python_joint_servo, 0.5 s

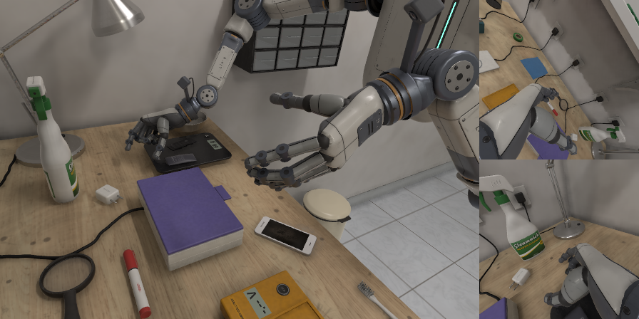R joints 67 56 -124 75 -37 -31 -150, 543 -342 961, 60 48 -65, 63 -78 0, 48, tips 16 2 124, 15 87 126, 6 44 74, -10 41 66, -22 39 59. L joints 5 14 -15 138 8 -76 112, 460 71 1195, 58 -77 -27, -65 -63 42, 96, tips 15 12 123, 21 -106 124, 4 -106 125, -13 -107 122, -28 -104 102. Torso joints 760. Camera 673 358 1365, -44 -73 -52, -87 48 7
right.servo_j([1.176, 0.981, -2.167, 1.308, -0.642, -0.542, -2.625])
right.gripper.move(0.048)
right.move_thumb(0.016, 0.002, 0.124)
right.move_index(0.015, 0.087, 0.126)
right.move_middle(0.006, 0.044, 0.074)
right.move_ring(-0.010, 0.041, 0.066)
right.move_little(-0.022, 0.039, 0.059)
left.servo_j([0.094, 0.240, -0.261, 2.402, 0.143, -1.329, 1.950])
left.gripper.move(0.096)
left.move_thumb(0.015, 0.012, 0.123)
left.move_index(0.021, -0.106, 0.124)
left.move_middle(0.004, -0.106, 0.125)
left.move_ring(-0.013, -0.107, 0.122)
left.move_little(-0.028, -0.104, 0.102)
torso.move(0.760)

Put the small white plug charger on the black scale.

right.servo_j([1.173, 0.693, -2.146, 1.006, -0.489, -0.431, -2.669])
right.gripper.move(0.039)
right.move_thumb(0.015, 0.011, 0.124)
right.move_index(0.015, 0.083, 0.126)
right.move_ring(-0.010, 0.040, 0.066)
right.move_little(-0.021, 0.040, 0.059)
left.servo_j([0.094, 0.240, -0.260, 2.402, 0.143, -1.328, 1.950])
